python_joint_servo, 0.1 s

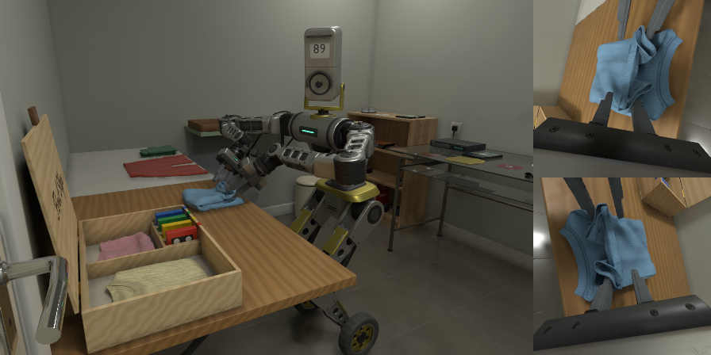R joints 86 50 -95 130 -143 59 -2, 461 -78 53, 67 37 -64, 70 -3 71, 32. L joints 80 43 -89 126 -143 60 -7, 464 37 51, 64 -43 -64, -69 3 -72, 32. Torso joints 257. Base. Camera 950 1094 423, -49 -83 -27, -86 51 1
right.servo_j([1.497, 0.865, -1.661, 2.274, -2.490, 1.021, -0.027])
right.gripper.move(0.032)
left.servo_j([1.393, 0.749, -1.555, 2.207, -2.489, 1.043, -0.120])
left.gripper.move(0.032)
torso.move(0.257)
base.move(0.000, 0.000, 0.000)

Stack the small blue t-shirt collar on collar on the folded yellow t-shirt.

right.servo_j([1.510, 0.879, -1.653, 2.291, -2.452, 1.027, -0.034])
right.gripper.move(0.037)
left.servo_j([1.412, 0.757, -1.546, 2.220, -2.435, 1.060, -0.130])
left.gripper.move(0.037)
